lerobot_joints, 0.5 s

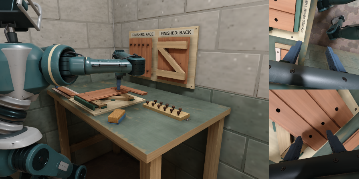R joints 83 70 -77 106 -90 86 -74, 457 -336 80, 14 11 -98, 93 33 17, 60. L joints 94 6 -82 115 -83 97 -18, 279 -47 115, 1 0 -100, -80 61 0, 61. Torso joints 308. Base. Camera -649 -681 361, 95 20 -26, 21 -98 -1
{"right_j1.pos": 82.8, "right_j2.pos": 70.3, "right_j3.pos": -77.3, "right_j4.pos": 105.8, "right_j5.pos": -90.4, "right_j6.pos": 86.1, "right_j7.pos": -74.5, "right_grip.pos": 55, "left_j1.pos": 93.9, "left_j2.pos": 5.5, "left_j3.pos": -81.5, "left_j4.pos": 114.6, "left_j5.pos": -83.2, "left_j6.pos": 96.8, "left_j7.pos": -17.5, "left_grip.pos": 55, "t1.pos": 308.3, "forward.pos": 0.0, "left.pos": 0.0, "turn_left.pos": 0.0}

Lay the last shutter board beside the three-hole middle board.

{"right_j1.pos": 84.6, "right_j2.pos": 60.1, "right_j3.pos": -78.5, "right_j4.pos": 87.5, "right_j5.pos": -93.2, "right_j6.pos": 90.1, "right_j7.pos": -61.4, "right_grip.pos": 55, "left_j1.pos": 93.9, "left_j2.pos": 5.5, "left_j3.pos": -81.4, "left_j4.pos": 114.6, "left_j5.pos": -83.1, "left_j6.pos": 96.9, "left_j7.pos": -17.6, "left_grip.pos": 55, "t1.pos": 307.6, "forward.pos": 0.1, "left.pos": 0.1, "turn_left.pos": 0.0}
